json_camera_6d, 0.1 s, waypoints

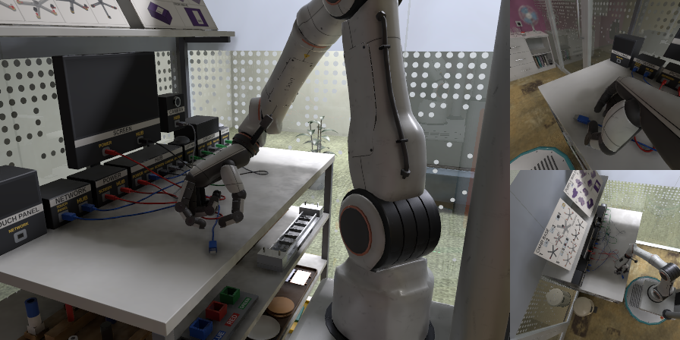R -89 125 885, 6 97 -22, -99 4 -9, 11, tips 24 44 155, 25 90 157, 9 62 105, -14 57 94, -30 55 85. Base. Camera 415, -1 -95 -30
{"arm": {"position": [-0.089, 0.125, 0.885], "rotation": [0.080, -0.224, -0.971, -0.995, 0.044, -0.092], "gripper": 0.011, "thumb": [0.024, 0.044, 0.155], "index": [0.025, 0.090, 0.157], "middle": [0.009, 0.062, 0.105], "ring": [-0.014, 0.057, 0.094], "little": [-0.030, 0.055, 0.085]}, "base": [0.000, 0.000, 0.000]}

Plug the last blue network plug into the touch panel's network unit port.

{"arm": {"position": [-0.087, 0.146, 0.871], "rotation": [0.077, -0.222, -0.972, -0.996, 0.037, -0.087], "gripper": 0.011, "thumb": [0.024, 0.044, 0.155], "index": [0.025, 0.091, 0.157], "middle": [0.009, 0.062, 0.104], "ring": [-0.014, 0.057, 0.092], "little": [-0.030, 0.056, 0.084]}, "base": [0.000, 0.000, 0.000]}
